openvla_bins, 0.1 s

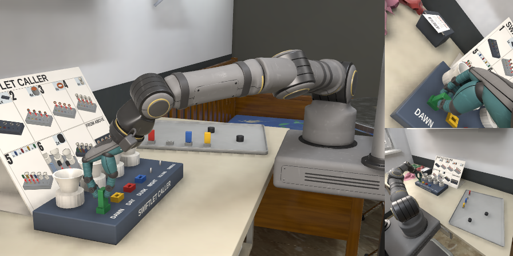R -173 121 800, 1 97 26, -94 -8 32, 7, tips 13 28 105, 20 47 106, 6 48 105. Base. Camera 395, 1 -97 -24

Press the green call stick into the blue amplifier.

128 130 129 128 128 128 19 127 117 132 129 135 130 128 132 130 128 128 128
